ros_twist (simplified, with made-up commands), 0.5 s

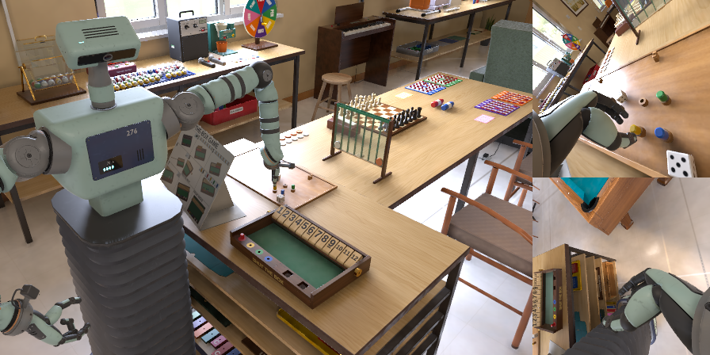R 420 -292 261, -33 91 -27, 53 -6 -85, 28, tips 13 11 104, 13 67 105, 5 37 62. L 45 626 56, 0 -1 -100, 70 -71 1, 25, tips 13 -20 105, 20 -58 105, 5 -58 105. Base. Camera 1163 -469 973, -63 59 -50, 68 73 1

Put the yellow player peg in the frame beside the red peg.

right_twist: {linear: {x: 0.000, y: -0.001, z: 0.000}, angular: {x: 0.00, y: 0.00, z: 0.00}}
right_gripper: {position: 0.029}
right_thumb: {thumb_x: 0.000, thumb_y: 0.000, thumb_z: 0.000}
right_index: {index_x: 0.000, index_y: 0.000, index_z: 0.000}
right_middle: {middle_x: 0.000, middle_y: 0.000, middle_z: 0.000}
left_twist: {linear: {x: 0.000, y: -0.001, z: -0.016}, angular: {x: 0.00, y: 0.01, z: -0.01}}
left_gripper: {position: 0.026}
left_thumb: {thumb_x: 0.000, thumb_y: 0.000, thumb_z: 0.000}
left_index: {index_x: 0.000, index_y: 0.000, index_z: 0.000}
left_middle: {middle_x: 0.000, middle_y: 0.000, middle_z: 0.000}
cmd_vel: {linear: {x: 0.000, y: 0.000}, angular: {z: 0.000}}
